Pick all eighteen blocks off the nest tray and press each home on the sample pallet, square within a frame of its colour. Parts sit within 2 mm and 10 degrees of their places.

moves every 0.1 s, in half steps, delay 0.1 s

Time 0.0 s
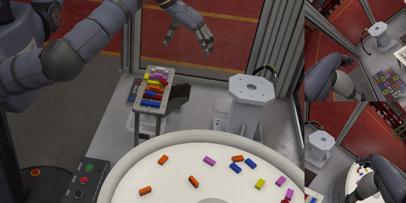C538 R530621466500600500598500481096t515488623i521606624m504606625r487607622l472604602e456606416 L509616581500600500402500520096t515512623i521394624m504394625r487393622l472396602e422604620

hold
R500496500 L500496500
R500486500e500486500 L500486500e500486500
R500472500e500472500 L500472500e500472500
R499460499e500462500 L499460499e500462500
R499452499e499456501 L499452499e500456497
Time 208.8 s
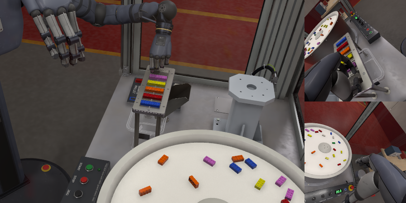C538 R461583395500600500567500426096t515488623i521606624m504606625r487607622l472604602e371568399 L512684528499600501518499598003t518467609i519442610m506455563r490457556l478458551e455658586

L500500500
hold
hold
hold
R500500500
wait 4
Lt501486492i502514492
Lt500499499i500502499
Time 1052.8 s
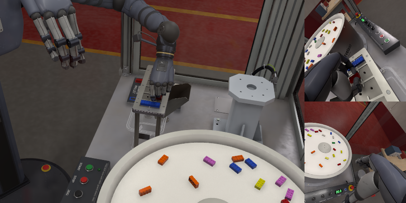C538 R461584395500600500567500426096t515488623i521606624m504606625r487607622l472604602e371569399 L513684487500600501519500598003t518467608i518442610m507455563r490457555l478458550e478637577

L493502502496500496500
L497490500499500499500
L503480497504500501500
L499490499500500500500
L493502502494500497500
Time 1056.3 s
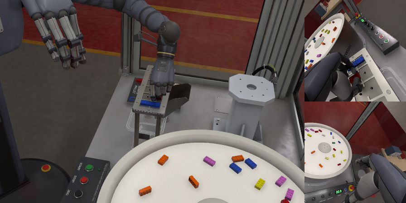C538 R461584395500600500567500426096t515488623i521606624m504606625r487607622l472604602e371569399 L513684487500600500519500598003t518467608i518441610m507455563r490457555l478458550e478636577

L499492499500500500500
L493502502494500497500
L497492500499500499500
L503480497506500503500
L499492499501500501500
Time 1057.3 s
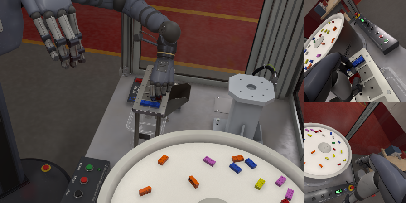C538 R461584395500600500567500426096t515488623i521606624m504606625r487607622l472604602e371569399 L513684487499600502519499598003t518467609i518442610m507455563r490457555l478458550e479637576

L497492500499500499500
L503480497504500501500
L499492499501500501500
L493502502496500496500
L497492500499500499500
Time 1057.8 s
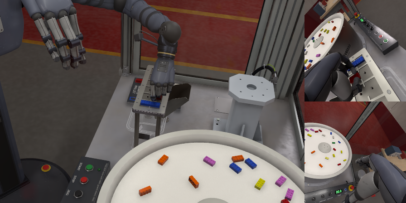C538 R461584395500600500567500426096t515488623i521606624m504606625r487607622l472604602e371569399 L513684487499600501519499598003t518467608i518442610m507455563r490457555l478458550e479637576

L503482497504500504500
L499492499501500501500
L493502502496498496500
L497492500497500497500
L503482497503500503500
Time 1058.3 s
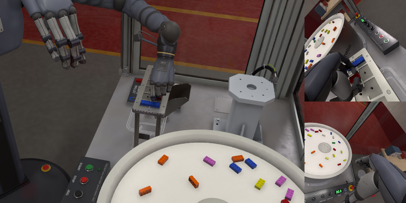C538 R461584395500600500567500426096t515488623i521606624m504606625r487607622l472604602e371569399 L513684487500600500519500598003t518467608i518441610m507455563r490457555l478458550e478636577

L499492499501500501500
L493502502496500496500
L497492500499500499500
L503482497506500503500
L499492499501500501500
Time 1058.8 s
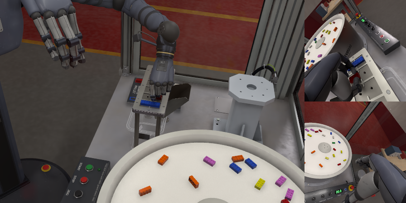C538 R461584395500600500567500426096t515488623i521606624m504606625r487607622l472604602e371569399 L513684487500600500519500598003t518466608i518441610m507455563r490457555l478458550e478637577

L493502502496500496500
L497492500499500499500
L503482497503500503500
L499492499500500500500
L493502502496500496500e495488514
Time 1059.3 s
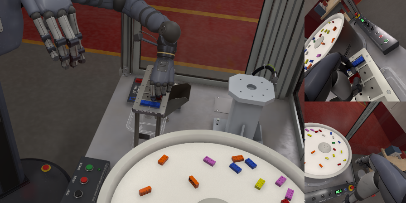C538 R461584395500600500567500426096t515488623i521606624m504606625r487607622l472604602e371569399 L513684487498600502519499598003t518467608i518442610m507455563r490457555l478458550e479637576

L497492500499500499500
L503482497504500504500
L499492499501500501500
L493502502496500496500
L497492500499500499500
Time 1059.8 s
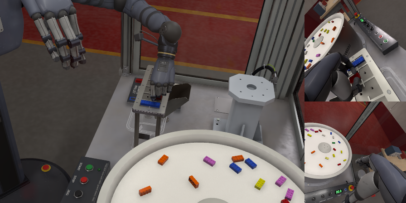C538 R461584395500600500567500426096t515488623i521606624m504606625r487607622l472604602e371569399 L513684487499600501519499598003t518467608i518442610m507455563r490457555l478458550e479636576

L504480496504500504500
L503484497503500503500
L499490499497500497500
L499492499
hold
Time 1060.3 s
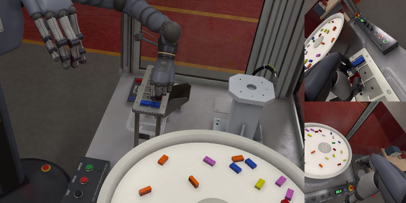C538 R461584395500600500567500426096t515488623i521606624m504606625r487607622l472604602e371569399 L513684487498600501519499598003t518467609i518442610m507455563r490457555l478458550e479636576

hold
hold
Le497506500
Le491530492
Le485548487
Le481558480
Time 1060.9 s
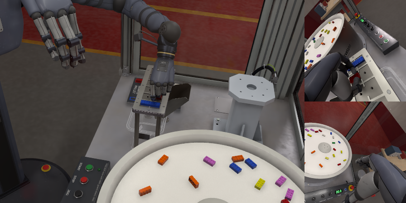C538 R461584395500600500567500426096t515488623i521606624m504606625r487607622l472604602e371569399 L513684487499600501519500598003t518467609i518442610m507455563r490457555l478458550e478639576

Le480560474
Le478560467
L499492499e480554466
Le487532478
hold
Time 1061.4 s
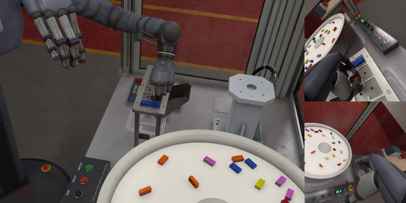C538 R461584395500600500567500426096t515488623i521606624m504606625r487607622l472604602e371568399 L513684487499600500519500598003t518467608i518442610m507455563r490457555l478458550e472654569

hold
hold
L494500500497500497500
L492504503
L497492500501500501500
L504482496506500505500
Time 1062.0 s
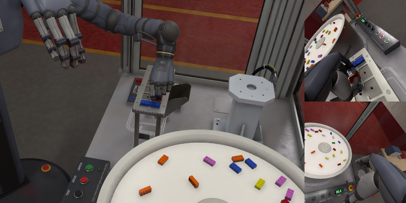C538 R461584395500600500567500426096t515488623i521606624m504606625r487607622l472604602e371569399 L513684487501600499519501598003t518467608i518441610m507455563r490457555l478458550e471656569

L499492499501500501500
L492502503496500496500
L497492500499500499500
L503482497504500504500
L499492499501500501500
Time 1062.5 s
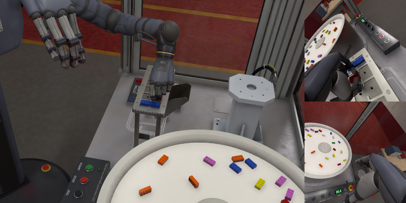C538 R461584395500600500567500426096t515488623i521606624m504606625r487607622l472604602e371569399 L513684487500600500519500598003t518467608i518441610m507455563r490457555l478458550e471656568

L492502503496500496500
L497492500499500499500
L503482497504500504500
L499492499501500501500
L492502503494500495500
